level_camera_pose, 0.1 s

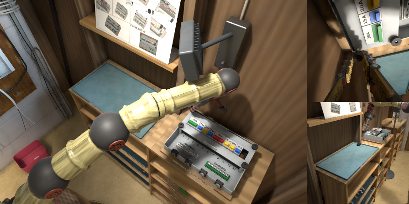R 173 788 591, -24 92 32, -80 0 -60, 24. Base. Camera 919, -1 79 61, 100 1 0
R543697398476592532420500440024 B500500500

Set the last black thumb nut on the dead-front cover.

R543698397476591532420500440013
